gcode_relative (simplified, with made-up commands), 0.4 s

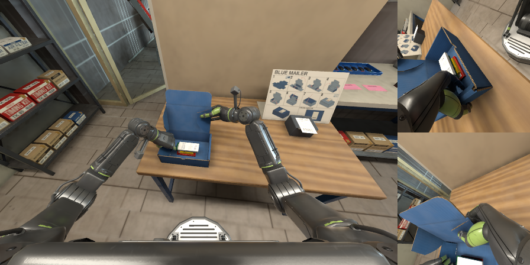R 578 -19 185, 2 93 -38, 93 -16 -34, 4, tips 14 37 124, 21 55 125, 3 57 124, -13 59 120, -27 64 109. L 486 171 32, 30 21 -93, 3 97 23, 20, tips 16 -25 124, 15 -76 125, 6 -44 75, -10 -40 66, -22 -39 59. Base. Head 0 50. Camera 100 0 624, 64 0 -77, 0 -100 0

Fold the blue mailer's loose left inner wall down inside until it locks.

T1 G91 G1 X0.0 Y0.0 Z0.0 A0.0 B0.0 C0.0 S0.0
T2 G91 G1 X-0.2 Y0.3 Z-0.2 A0.0 B0.0 C0.0 S0.0
T2 M100 (thumb) 4.0 -35.2 -15.4
T2 M100 (index) 5.3 36.8 -12.9
T2 M100 (middle) 0.8 0.6 -4.1
T2 M100 (ring) 0.1 0.5 -2.4
T2 M100 (little) 0.9 -1.2 -3.5
